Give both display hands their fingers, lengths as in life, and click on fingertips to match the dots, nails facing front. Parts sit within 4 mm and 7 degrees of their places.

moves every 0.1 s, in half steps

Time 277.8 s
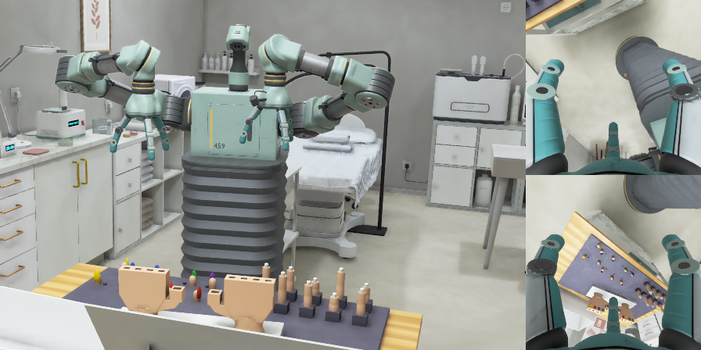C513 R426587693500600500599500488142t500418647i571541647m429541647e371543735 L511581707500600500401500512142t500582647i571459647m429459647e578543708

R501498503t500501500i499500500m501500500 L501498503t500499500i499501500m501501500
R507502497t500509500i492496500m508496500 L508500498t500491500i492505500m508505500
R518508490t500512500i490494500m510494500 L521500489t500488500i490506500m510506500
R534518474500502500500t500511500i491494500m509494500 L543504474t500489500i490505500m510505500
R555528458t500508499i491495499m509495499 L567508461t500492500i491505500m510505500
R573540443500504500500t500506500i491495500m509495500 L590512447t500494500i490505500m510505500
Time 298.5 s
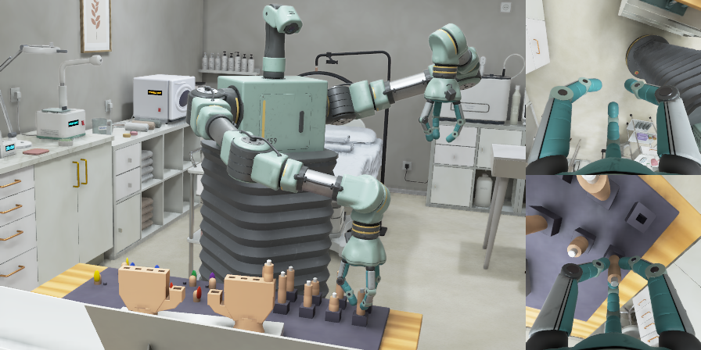C513 R561650602500600500596500472016t500486647i514509647m485509646e496578628 L618570686500600500411500454039t500527647i524486647m476486647e646532747

Rt500499500i501500500m504498500
R497496501t500505498i494496498m504497498
R496484502t500514493i483490491m513492492
R496464502t500519490i478487486m519489487
R493434500
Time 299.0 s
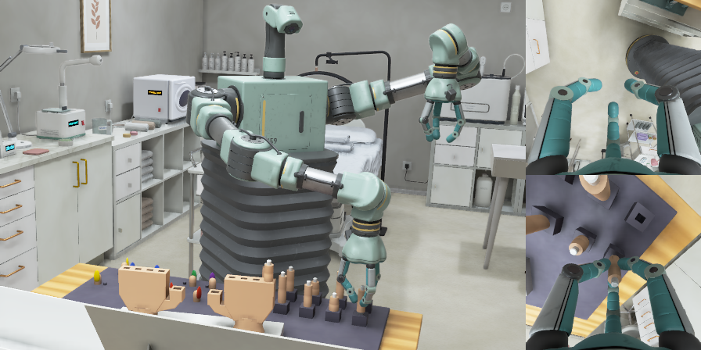C513 R561648602500600500596500472012t500487646i513508646m487507646e496577628 L618570686500600500411500454039t500527647i524486647m476486647e646532747

R489408498i480488487
R475388492500498500500t500516491
R461376488
R442376480500494500500
R428380473500494500500
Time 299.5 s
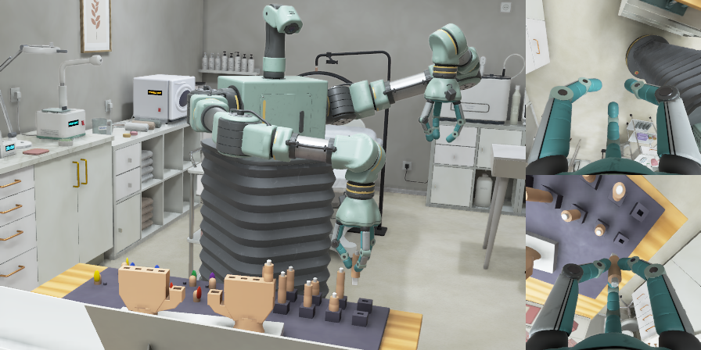C513 R555626599500600499597500474012t500487646i513508646m487507646e489564625 L618570686500600500411500454039t500527647i524486647m476486647e646532747

R416390466502494501500
R404398462502494501500
R396408459502494501500
R390416458500492500500
R385426455500492500500
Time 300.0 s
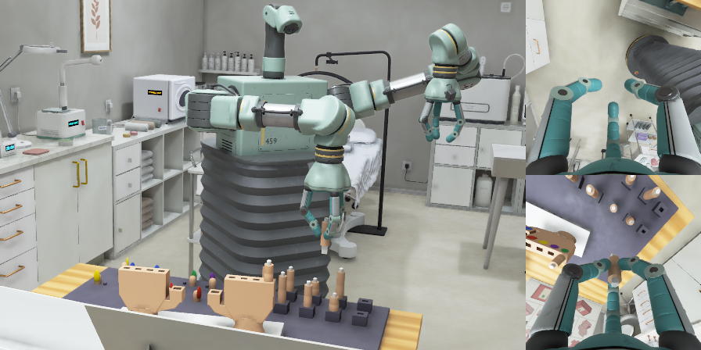C513 R536607591500600500598500479012t500487646i513508646m487507646e473550622 L618570686500600500411500454039t500527647i524486647m476486647e646532748

R380438452
R375452449500494500500
R373468448500494500500
R376496450500494500500
R387526456500494500500
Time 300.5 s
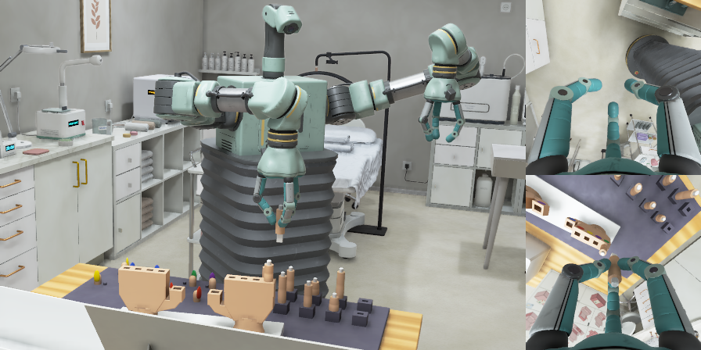C513 R511600581500600500599500483012t500487646i513508646m487507646e455545623 L618570686500600500411500454039t500527647i524486647m476486647e646532748

R414554468
R446570482
R476562493
R493548500
R499524502
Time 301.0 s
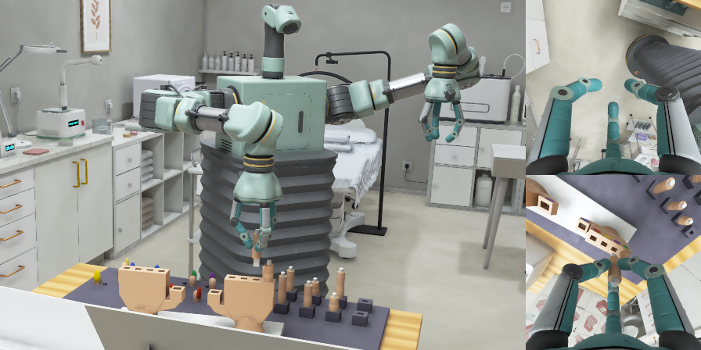C513 R502612577500600500599500484012t500487646i513508646m487507646e448552623 L618570686500600500411500454039t500527647i524486647m476486647e646532747

Rt500516492i481487487m519490488
hold
hold
hold
hold
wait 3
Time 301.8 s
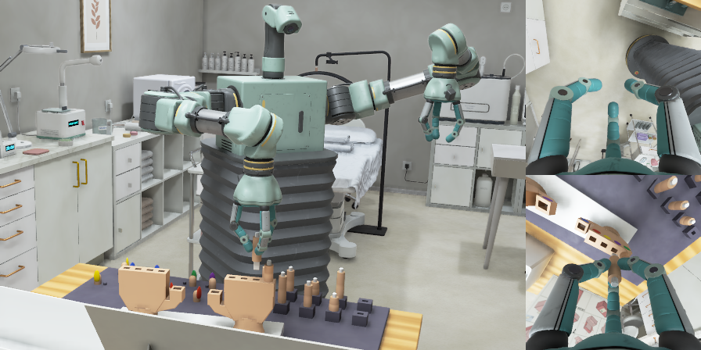C513 R502613577500600500599500484012t500487646i513508646m487507646e448552623 L618570686500600500411500454039t500527647i524486647m476486647e646532747

hold
hold
R501498505
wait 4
R499508502502506501500
R498520503502512501500
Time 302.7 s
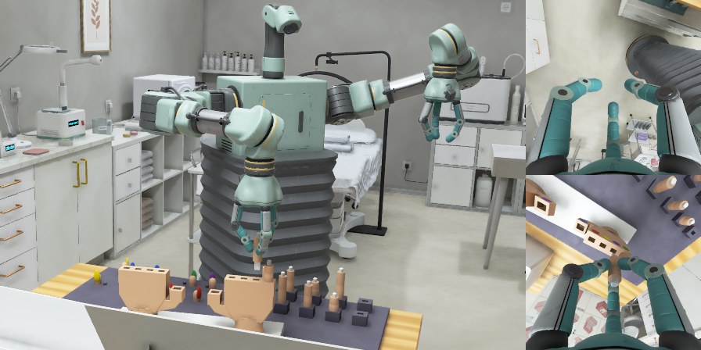C513 R503613577500600500599500483012t500487646i513508646m487507646e448553623 L618570686500600500411500454039t500527647i524486647m476486647e646532747

R498528503502512501500
R498526503500510500500
R499520502
R499518502500502500500
R498516503
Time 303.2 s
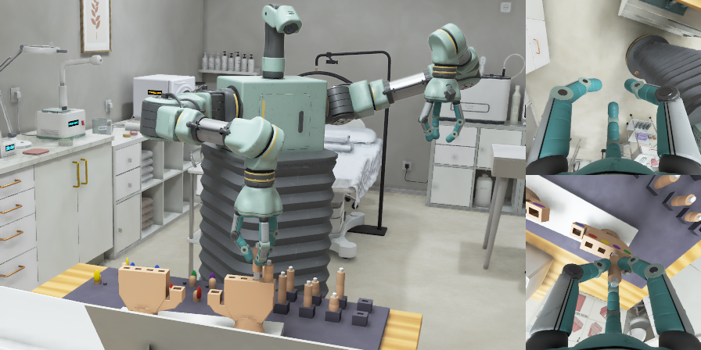C513 R503619577500600501598500478012t500487646i513508646m487507646e448556623 L618570686500600500411500454039t500527647i524486647m476486647e646532747

R496514502
hold
Rt501517491i479487486m520489487
Rt501519489i476485483m523487484
Rt501521488i474484481m525486482
Rt501522487i473483480m526485481
hold
R498506503
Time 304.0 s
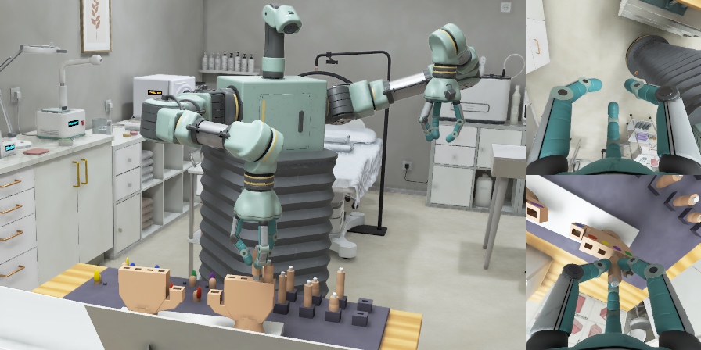C513 R502620577500600501598500478012t500488646i513508646m488507646e448557623 L618570686500600500411500454039t500527647i524486647m476486647e646532747

R498516503
R498526503
R498532503
R496528502
hold
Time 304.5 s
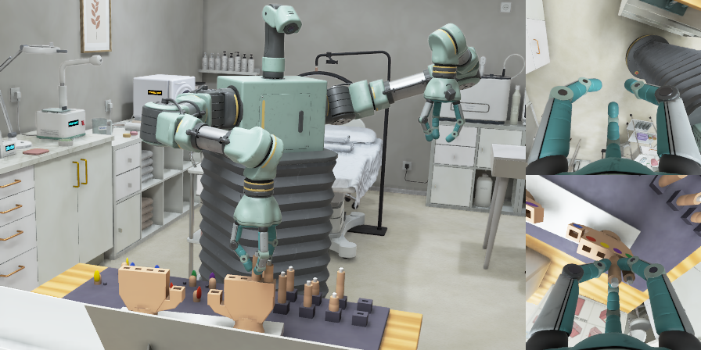C513 R502623577500600500598500478011t500488646i513508646m487507645e448559622 L618570686500600500411500454039t500527647i524486647m476486647e646532747

hold
hold
hold
hold
R498510503t501516491i479487486m521489486
R500502504t500506497i492495496m508496496
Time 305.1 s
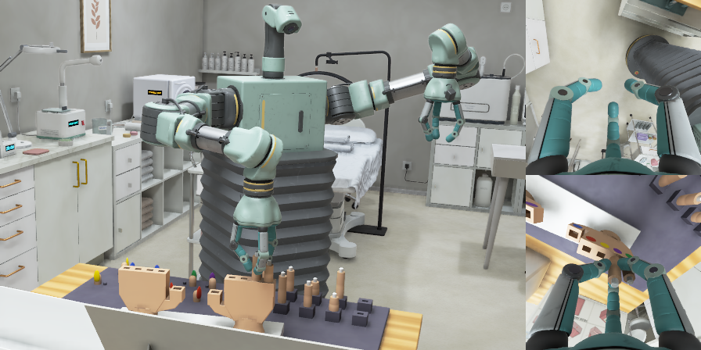C513 R502623577500600500598500478012t500488646i513508646m487507645e448559622 L618570686500600500411500454039t500527647i524486647m476486647e646532747

R501498503t500499500i501500500m499500500
R500490504t500498500i502501500m498501500
R500466504t500497500i502502500m498501500
R504438509500498500500t500497500i503502500m497502500
R522408525498494499500t500488500i509505500m491506500
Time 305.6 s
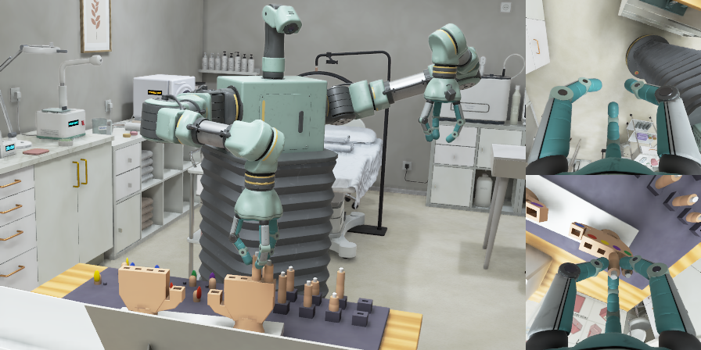C513 R503618577500600501598500478020t500483646i516510646m484509646e448557623 L618570686500600500411500454039t500527647i524486647m476486647e646532747

R544402547498490499500i508504500m492505500
R571422572498484499500m494504501
R588456590500482500500
R599494599500478500500
R603520601500478500500
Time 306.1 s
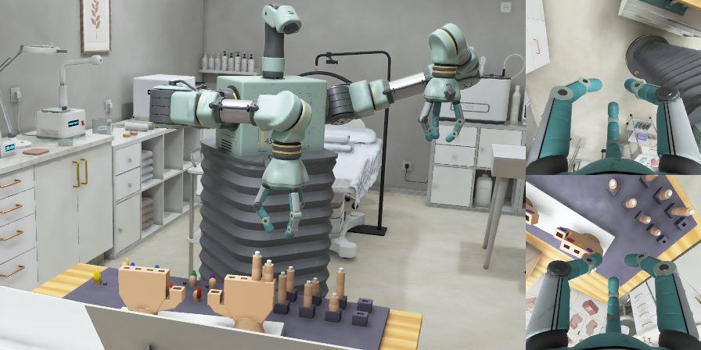C513 R518607592500600500599500490038t500473646i523514646m476514647e453549623 L618570686500600500411500454039t500527647i524486647m476486647e646532747

R601540600500478500500
R598550601500480500500
R595558598500480500500
R593564595501480498500
R590572591501478498500
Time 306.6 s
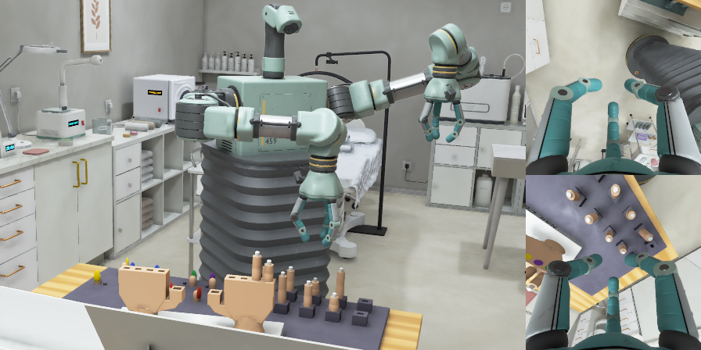C513 R538618611500600500600500504038t500473646i523514646m476514647e467556621 L618570686500600500411500454039t500527647i524486647m476486647e646532747

R585576588501480498500
R574578575500484500500
R557572560500490500500
R535560539
R516544521
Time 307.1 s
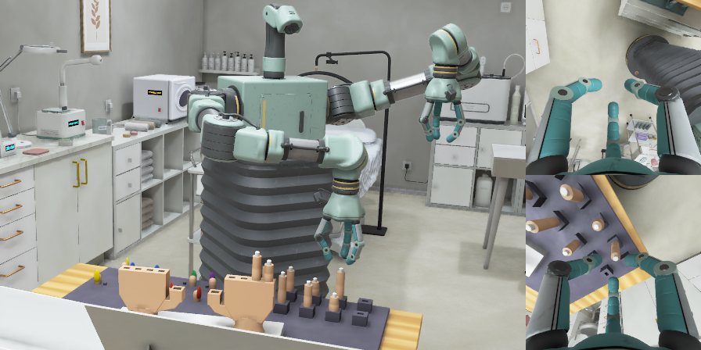C513 R552633624499600500599501513038t500473646i524514646m476514647e481566623 L618570686500600500411500454039t500527647i524486647m476486647e646532747

R502526508
hold
hold
hold
hold
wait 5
